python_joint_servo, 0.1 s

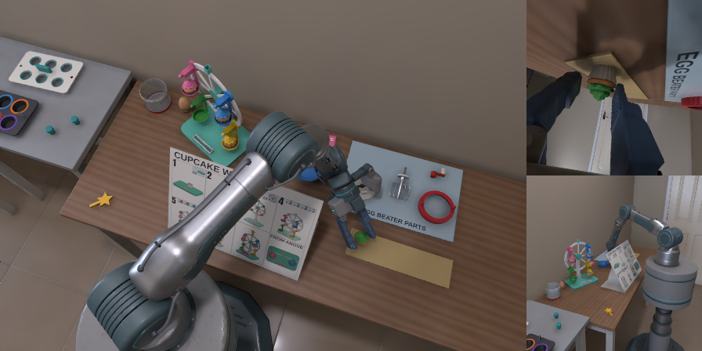R joints 24 68 87 114 -61 -23, 459 -414 40, -44 -68 -58, 81 -58 7, 51. Torso joints 248. Base. Camera 41 -287 1161, 39 19 -90, 37 -93 -3
arm.servo_j([0.427, 1.188, 1.512, 1.983, -1.071, -0.408])
arm.gripper.move(0.051)
torso.move(0.248)
base.move(0.000, 0.000, 0.000)

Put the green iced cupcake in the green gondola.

arm.servo_j([0.426, 1.188, 1.510, 1.987, -1.073, -0.411])
arm.gripper.move(0.040)
